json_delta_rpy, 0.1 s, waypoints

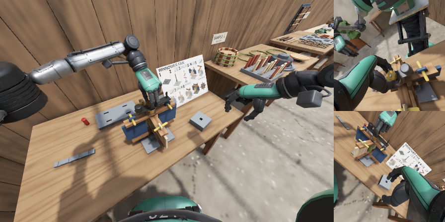R 382 -281 291, 0 0 -100, 76 64 0, 50, tips 15 14 124, 24 79 125, 6 79 125, -10 40 66, -22 39 59. L 486 46 263, -1 -1 -100, 77 64 -1, 27, tips 15 -25 124, 24 -67 125, 6 -67 125, -10 -43 56, -22 -42 51. Base. Head -3 41. Camera 124 -5 590, 68 -4 -73, -6 -100 1

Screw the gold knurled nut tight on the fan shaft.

{"right": {"position": {"x": -0.4, "y": -0.2, "z": 0.4}, "rotation": {"roll": -0.1, "pitch": -0.3, "yaw": 0.0}, "index": {"index_x": 0.0, "index_y": 0.1, "index_z": 0.0}, "middle": {"middle_x": 0.0, "middle_y": 0.1, "middle_z": 0.0}, "ring": {"ring_x": 0.0, "ring_y": -0.1, "ring_z": 0.0}, "little": {"little_x": 0.2, "little_y": 0.0, "little_z": 0.0}}, "left": {"position": {"x": -1.1, "y": 0.0, "z": -0.4}, "rotation": {"roll": 0.7, "pitch": -0.2, "yaw": -39.7}, "grip": 0.12, "thumb": {"thumb_x": 1.0, "thumb_y": -20.0, "thumb_z": -6.0}, "index": {"index_x": -1.2, "index_y": 8.6, "index_z": -2.2}, "middle": {"middle_x": -0.3, "middle_y": 11.0, "middle_z": -4.0}, "ring": {"ring_x": -0.5, "ring_y": 0.5, "ring_z": 0.3}, "little": {"little_x": 0.6, "little_y": 0.7, "little_z": 0.3}}, "base": {"forward": 0.0, "left": -0.1, "turn_left": 0.0}}
